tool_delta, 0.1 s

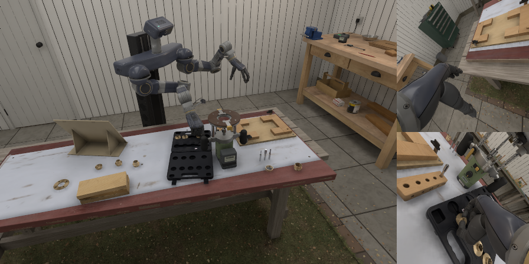R -40 754 1093, 0 100 -8, 49 -7 -87, 3, tips 17 33 105, 19 57 107, 7 45 63, -10 43 56, -22 42 51. L 244 611 1566, 0 100 0, -81 0 58, 96, tips 15 12 123, 21 -106 124, 4 -106 125, -13 -107 122, -28 -104 102. Base. Camera 774, -3 55 84, 100 6 0

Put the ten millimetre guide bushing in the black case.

R497503482500500500510t500492502i499510500m500499503r500499502l500499501 L500500500 B500500500
